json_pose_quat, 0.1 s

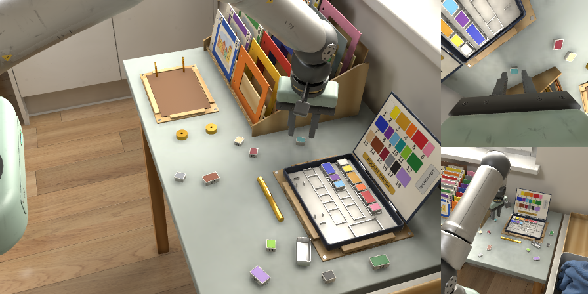R 670 79 38, 6 11 -99, -88 47 0, 30. Base. Camera 265 -644 726, 23 71 -67, 95 -30 0
{"arm": {"position": [0.670, 0.079, 0.038], "rotation": [0.053, -0.514, 0.856, 0.033], "gripper": 0.030}, "base": [0.000, 0.000, 0.000]}

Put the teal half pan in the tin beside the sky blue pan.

{"arm": {"position": [0.670, 0.078, 0.033]}}
